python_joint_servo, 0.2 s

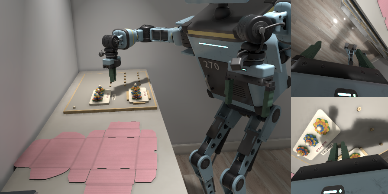R joints 104 85 -78 108 -92 88 -96, 420 -489 93, 0 0 -100, -87 -49 0, 12. L joints 1 121 29 109 115 -79 32, 450 394 214, 0 0 -100, 0 -100 0, 110. Torso joints 387. Base. Camera 1064 824 491, -52 -79 -33, -83 55 -2
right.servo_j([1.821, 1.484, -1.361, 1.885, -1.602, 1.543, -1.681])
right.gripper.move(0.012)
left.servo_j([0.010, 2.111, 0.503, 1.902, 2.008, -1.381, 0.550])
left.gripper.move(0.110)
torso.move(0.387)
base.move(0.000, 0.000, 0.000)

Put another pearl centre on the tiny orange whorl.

right.servo_j([1.799, 1.493, -1.348, 2.053, -1.601, 1.540, -1.521])
right.gripper.move(0.000)
